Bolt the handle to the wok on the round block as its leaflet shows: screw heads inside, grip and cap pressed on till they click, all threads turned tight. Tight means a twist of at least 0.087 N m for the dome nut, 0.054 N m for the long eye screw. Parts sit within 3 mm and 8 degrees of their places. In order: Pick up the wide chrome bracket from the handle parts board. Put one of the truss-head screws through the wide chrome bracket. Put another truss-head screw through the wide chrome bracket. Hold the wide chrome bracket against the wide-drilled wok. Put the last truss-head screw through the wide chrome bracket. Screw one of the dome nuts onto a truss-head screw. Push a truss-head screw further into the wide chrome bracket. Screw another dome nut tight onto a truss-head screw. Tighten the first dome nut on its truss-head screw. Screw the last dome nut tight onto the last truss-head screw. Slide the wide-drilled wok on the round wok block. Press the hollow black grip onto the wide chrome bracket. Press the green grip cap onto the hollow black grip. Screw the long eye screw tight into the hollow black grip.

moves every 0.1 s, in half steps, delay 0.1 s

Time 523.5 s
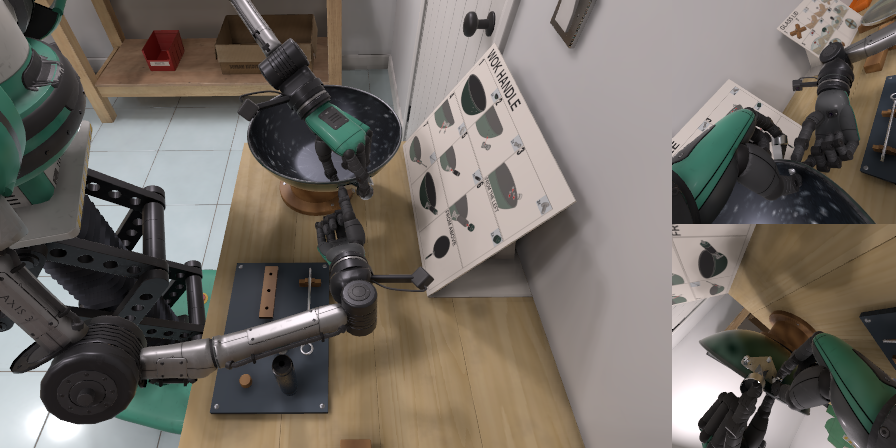C552 R502631368483457589494590542001t516535624i516558626m506544573r490540565l479540559e429620290 L505626369520596481429527565032t515486624i515424625m506455563r490457556l478458551e431560459

Rt495497500i504503500
Rt491501500i509499500
Rt488505500i510496500
Rt492507500i508494500
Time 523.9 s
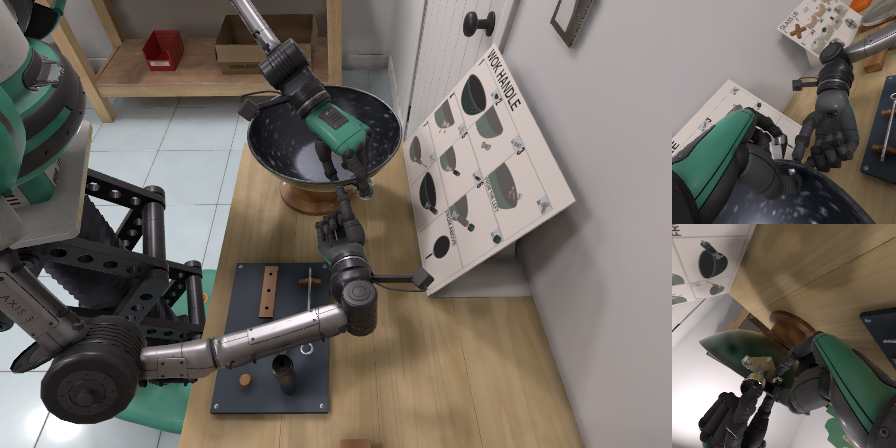C552 R502631368483457589494590542006t510532624i522561626m506544573r490540565l479540559e429620290 L505626369520596481429527565032t515486624i515424625m506455563r490457556l478458551e431560459

Rt499508499i501492499
Rt507511498i496489497
Rt511512498i494486496
Rt511506499i496491497
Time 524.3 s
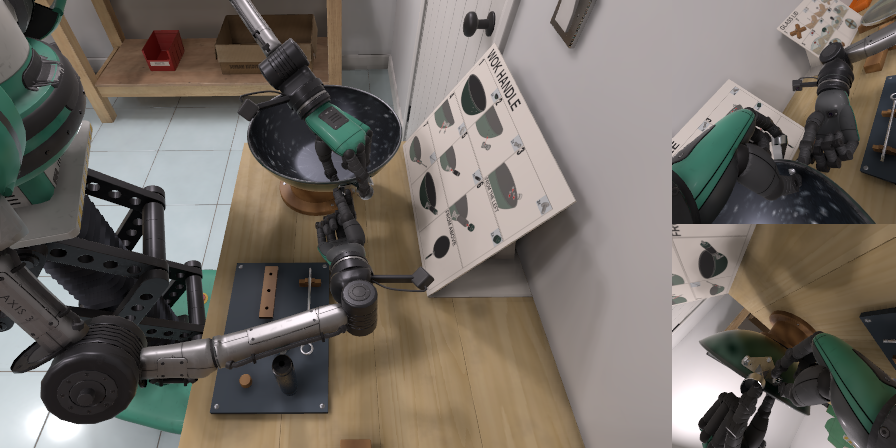C552 R502631368483457589494590542000t507541624i525553625m506544573r490540565l479540559e429620290 L505626369520596481429527565032t515486624i515424625m506455563r490457556l478458551e431560459

Rt510506499
Ri497492496
Rt509508497i496491496
Rt510509496i496490495
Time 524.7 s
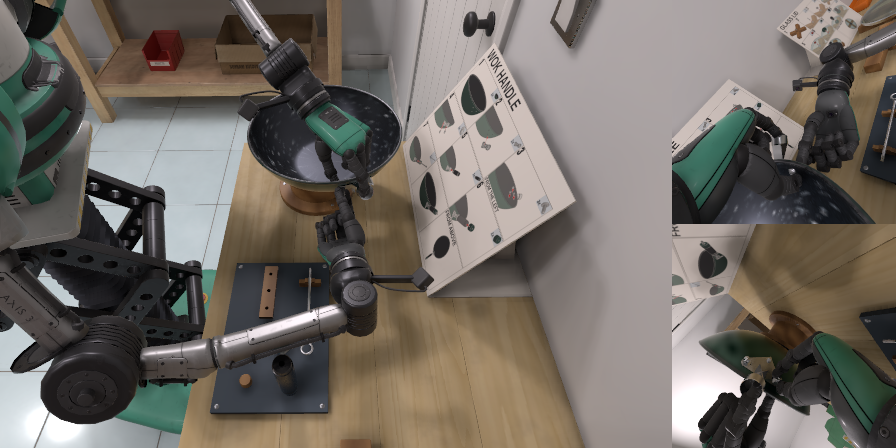C552 R502631368483457589494590542000t510539624i522554626m506544573r490540565l479540559e429620290 L505626369520596481429527565032t515486624i515424625m506455563r490457556l478458551e431560459

Rt510510496
Ri497488495
Rt508513495
hold
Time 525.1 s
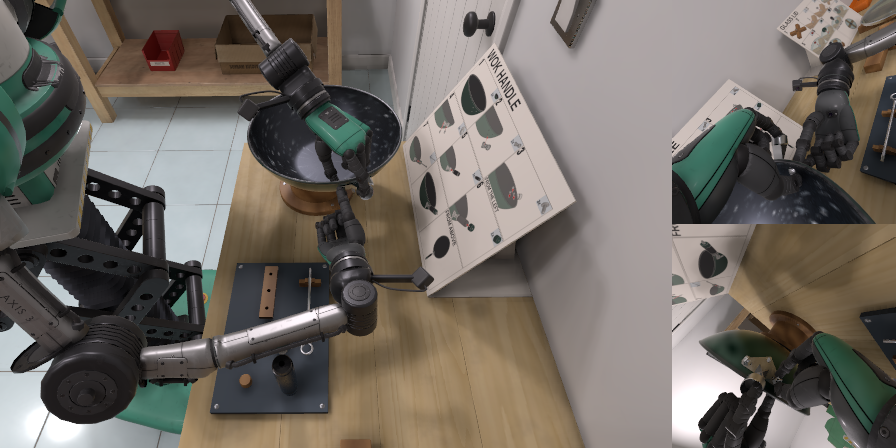C552 R502631368483457589494590542000t513537624i517556626m506544573r490540565l479540559e429620290 L505626369520596481429527565032t515486624i515424625m506455563r490457556l478458551e431560459

Rt502498500i500502501
Rt502495500i500505500
Rt501494500i499505500 Lt502481497
Rt498496500i502503500
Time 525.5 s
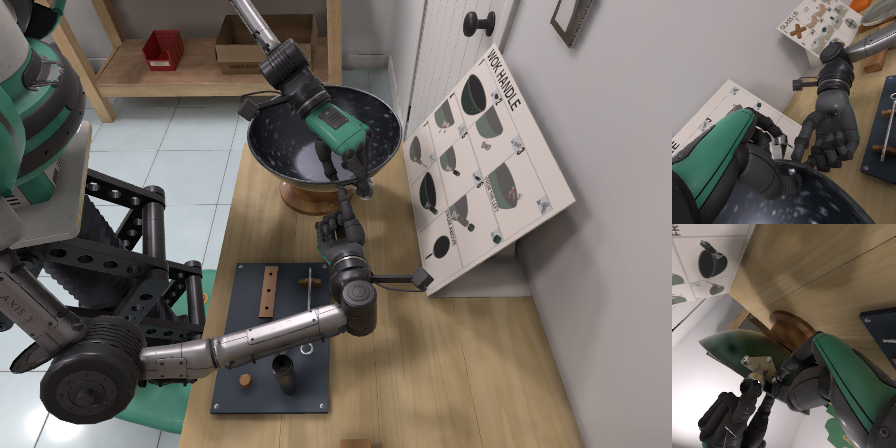C552 R502631368483457589494590542004t516533624i516560626m506544573r490540565l479540559e429620290 L505626369520596481429527565032t515486624i515424625m506455563r490457556l478458551e431560459

Rt492500500i506501500
Rt489504500i510497500
Rt490506500i510495500
Rt496507500i504493500
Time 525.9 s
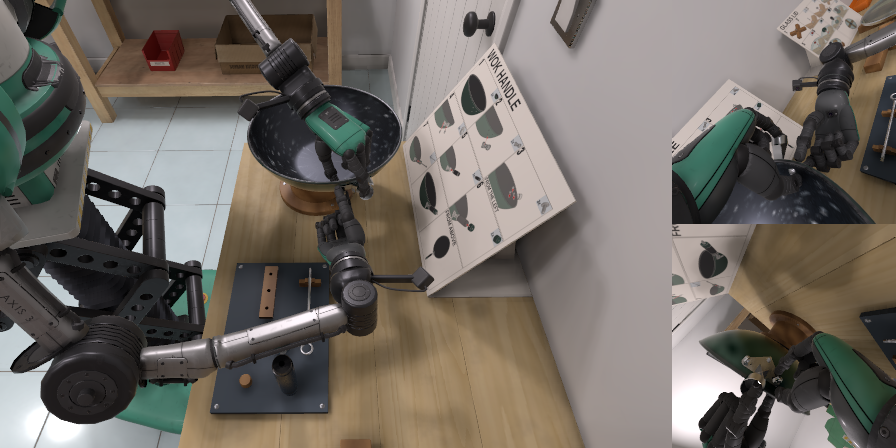C552 R502631368483457589494590542004t507533624i524560626m506544573r490540565l479540559e430620290 L505626369520596481429527565032t515486624i515424625m506455563r490457556l478458551e431560459

Rt504510499i498490498
Rt510512498i494486496
Rt512508499i495490497
Ri496492497
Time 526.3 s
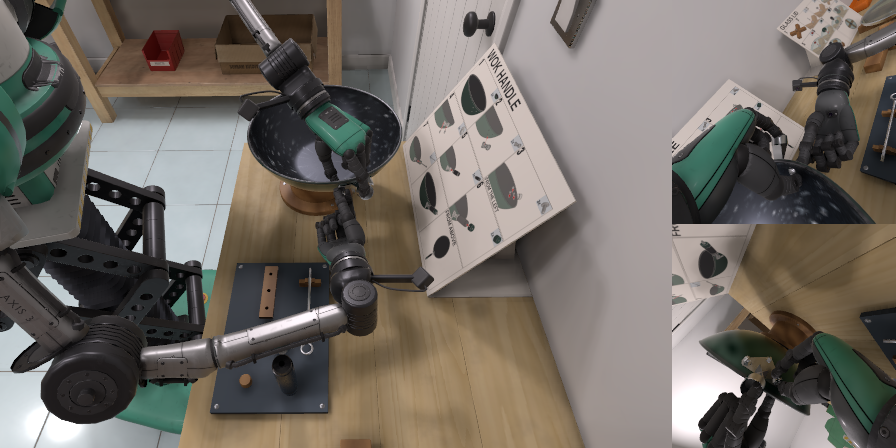C552 R502631368483457589494590542000t508541624i524553626m506544573r490540565l479540559e429620290 L505626369520596481429527565032t515486624i515424625m506455563r490457556l478458551e431560459

Rt510506498
Rt510508497i497491496
Ri497490495
Rt509510496i497489495
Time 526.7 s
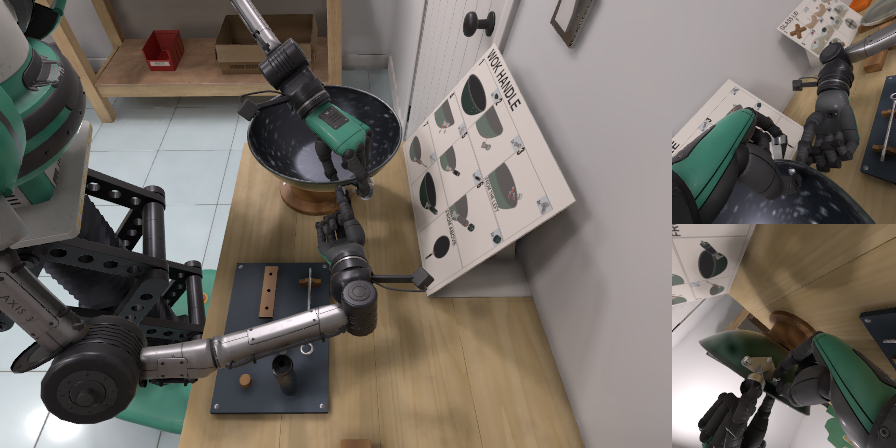C552 R502631368483457589494590542000t510539624i521555626m506544573r490540565l479540559e429620290 L505626369520596481429527565032t515486624i515424625m506455563r490457556l478458551e431560459

Rt509511496i498488495
Rt509512495i499487495
Rt508513495
Rt503499500i498501500
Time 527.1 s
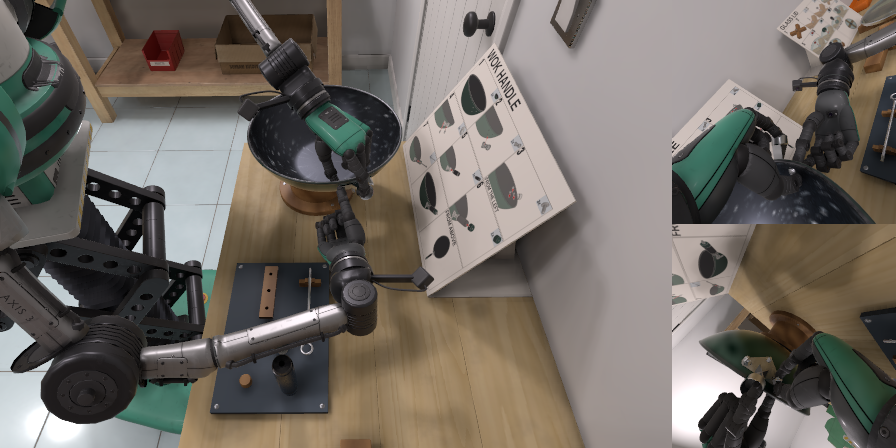C552 R502631368483457589494590542000t513537624i517556626m506544573r490540565l479540559e429620290 L505626369520596481429527565032t515486624i515424625m506455563r490457556l478458551e431560459

Rt502496500i498504500
Rt502494500i499506500
Rt500496500i501504500
Rt494498500i505502500
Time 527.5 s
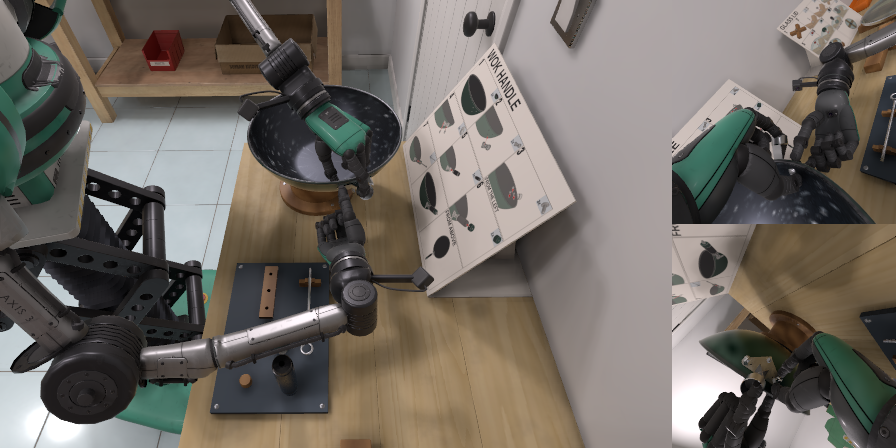C552 R502631368483457589494590542006t516531624i516561626m506544573r490540565l479540559e429620290 L505626369520596481429527565032t515486624i515424625m506455563r490457556l478458551e431560459

Rt490502500i509498500
Rt489505500i510495500
Rt493507500i506494500
Rt501509500i500492499
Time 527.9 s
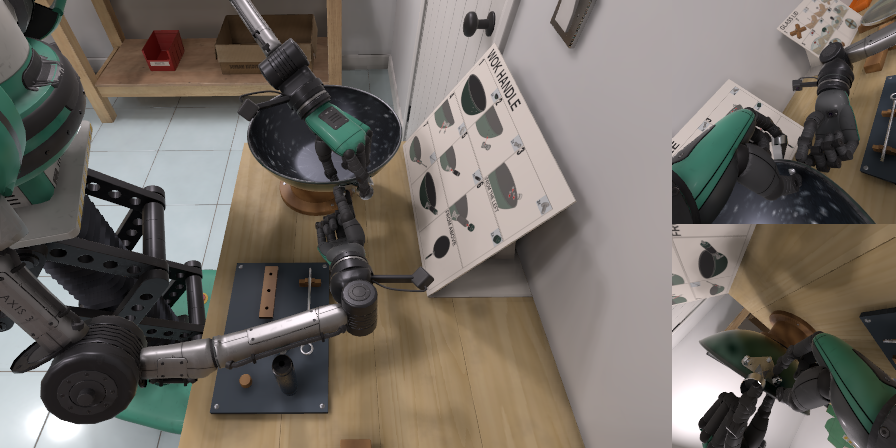C552 R502631368483457589494590542001t504535624i527558626m506544573r490540565l479540559e429620290 L505626369520596481429527565032t515486624i515424625m506455563r490457556l478458551e431560459

Rt508512498i495488497
Rt511513497i494486495
Rt510506499i496491497
Rt510506499
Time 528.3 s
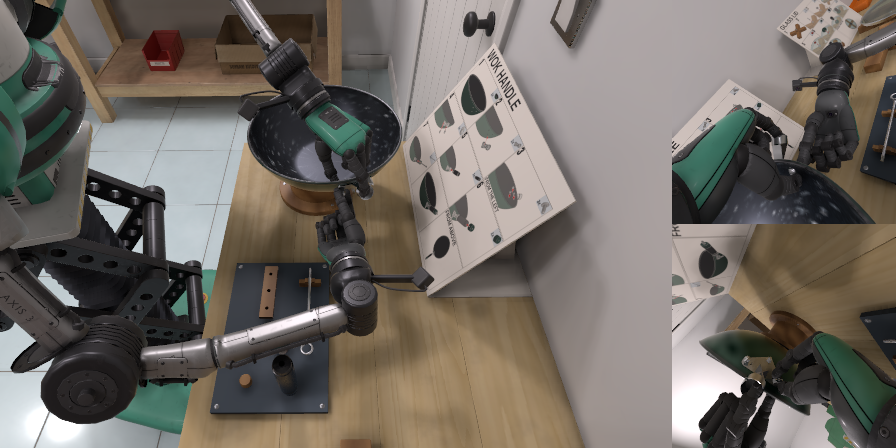C552 R502631368483457589494590542000t508541624i523553626m506544573r490540565l479540559e430620290 L505626369520596481429527565032t515486624i515424625m506455563r490457556l478458551e431560459

Rt510507498i497491497
Rt510508497i497490496
Rt510509496i497489495
Rt509511496i497488495
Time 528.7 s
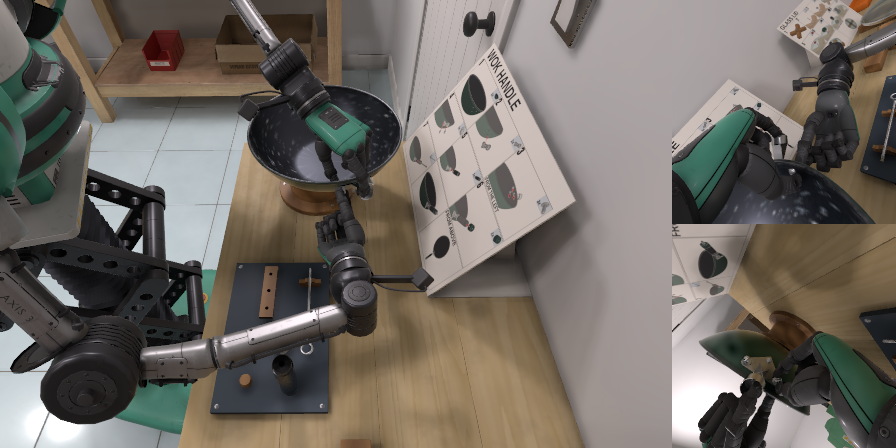C552 R502631368483457589494590542000t511538624i521555627m506544573r490540565l479540559e429620290 L505626369520596481429527565032t515486624i515424625m506455563r490457556l478458551e431560459

Rt508512495
Rt508513495
hold
Rt502497500i498502500
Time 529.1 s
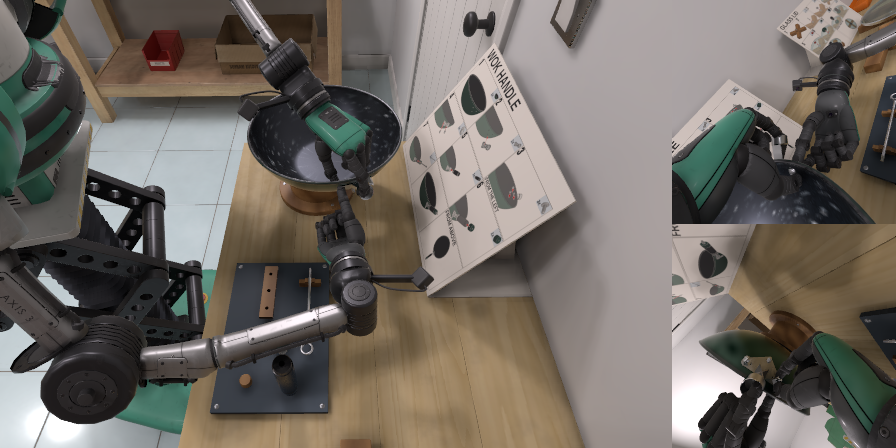C552 R502631368483457589494590542000t514537624i517556626m506544573r490540565l479540559e429620290 L505626369520596481429527565032t515486624i515424625m506455563r490457556l478458551e431560459

Rt502494500i498505500
Rt501494500i499505500
Rt497496500i503503500
Rt492501500i508500500
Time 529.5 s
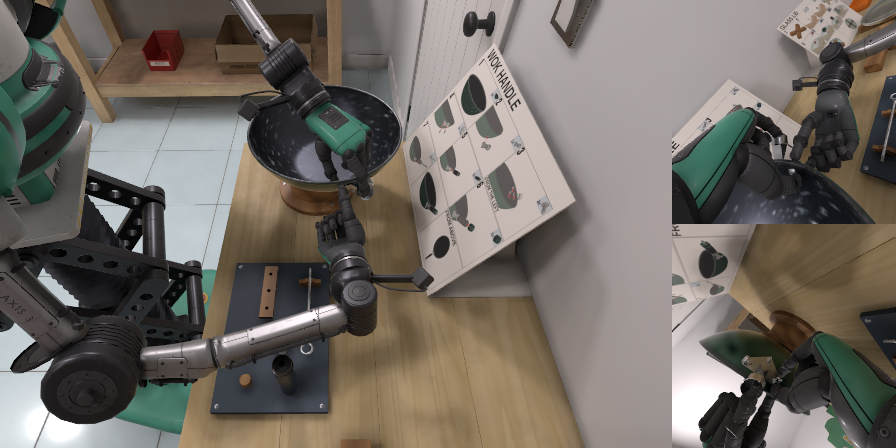C552 R502631368483457589494590542007t515531624i516561626m506544573r490540565l479540559e429620290 L505626369520596481429527565032t515486624i515424625m506455563r490457556l478458551e431560459

Rt489505500i510496500
Rt490506500i508495500
Rt497508500i502493499
Rt506510499i497490498
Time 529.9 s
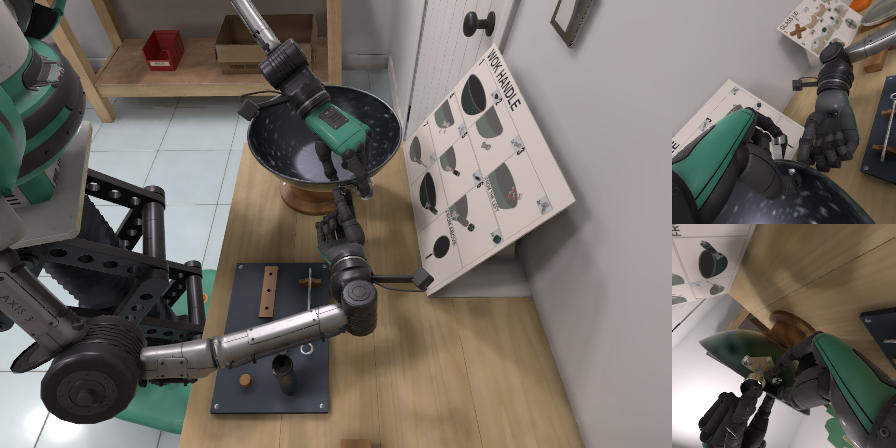C552 R502631368483457589494590542000t504535624i527557626m506544573r490540565l479540559e429620290 L505626369520596481429527565032t515486624i515424625m506455563r490457556l478458551e431560459

Rt511513498i494487496
Rt512507499i496491497
hold
Rt510506498i498492497
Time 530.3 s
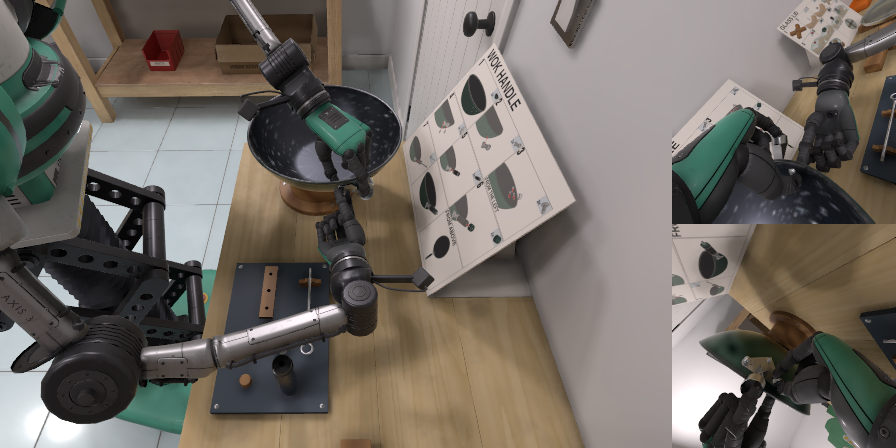C552 R502631368483457589494590542000t509540625i523554626m506544573r490540565l479540559e430620290 L505626369520596481429527565032t515486624i515424625m506455563r490457556l478458551e431560459

Ri497491497
Ri497490496
Rt508509497i497490496
hold
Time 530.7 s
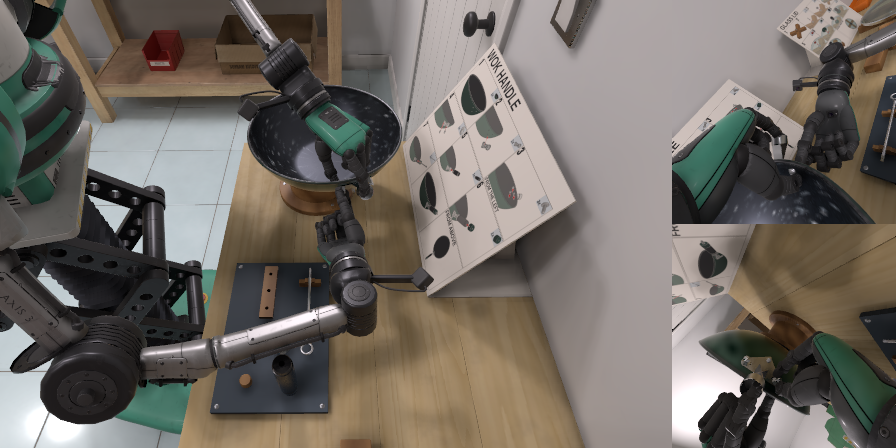C552 R502631368483457589494590542000t511538625i522555627m506544573r490540565l479540559e429620290 L505626369520596481429527565032t515486624i515424625m506455563r490457556l478458551e431560459

hold
hold
Rt505512496i499488495 Lt501481497
Rt502505498i499494497
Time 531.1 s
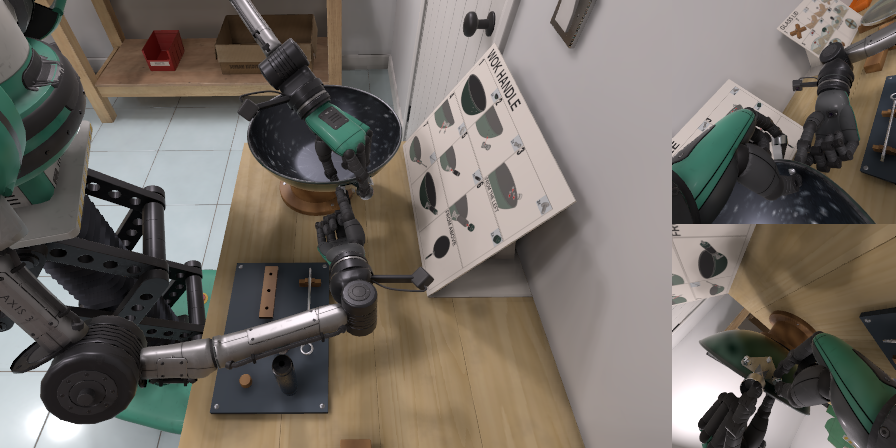C552 R502631368483457589494590542000t511538624i521556627m506544573r490540565l479540559e429620290 L505626369520596481429527565032t515486624i515424625m506455563r490457556l478458551e431560459

Rt498497499i501502499
Rt498494500i502505500
Rt499494500i500505500
Rt502495500i498504500
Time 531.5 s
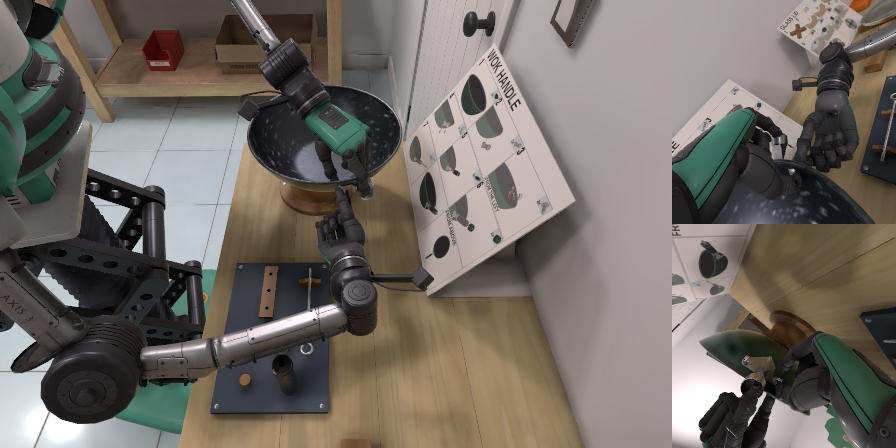C552 R502631368483457589494590542002t509535624i522559626m506544573r490540565l479540559e430620290 L505626368520596481429527565032t515486624i515424625m506455563r490457556l478458551e431560459

Rt504497500i495502500
Rt505498500i495501500 Lt502481497
Rt499500500i501500500
Rt501500501i499500500m500500501l500499501
